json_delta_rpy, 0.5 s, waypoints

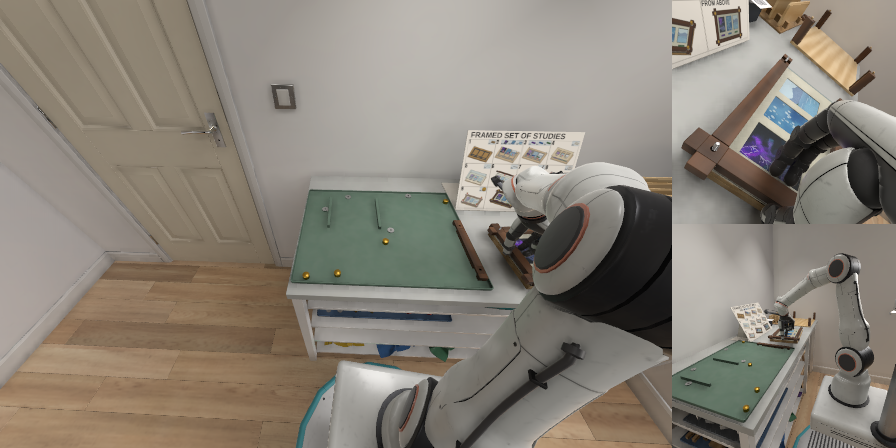R 541 -334 51, 1 -1 -100, 21 -98 1, 32, tips 22 39 176, 34 93 178, 9 93 178, -14 57 93, -31 56 84. Base. Camera 21 167 609, 70 10 -71, 15 -99 0

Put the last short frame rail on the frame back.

{"arm": {"position": {"x": 0.2, "y": 1.4, "z": 25.8}, "rotation": {"roll": 0.1, "pitch": 0.4, "yaw": -0.5}, "thumb": {"thumb_x": 0.2, "thumb_y": -0.4, "thumb_z": 0.0}, "index": {"index_x": 0.0, "index_y": 0.9, "index_z": 0.0}, "middle": {"middle_x": 0.0, "middle_y": 0.8, "middle_z": 0.0}, "ring": {"ring_x": -0.1, "ring_y": 0.0, "ring_z": -0.2}, "little": {"little_x": 1.0, "little_y": 0.1, "little_z": 0.6}}, "base": {"forward": -0.1, "left": 0.2, "turn_left": 0.0}}
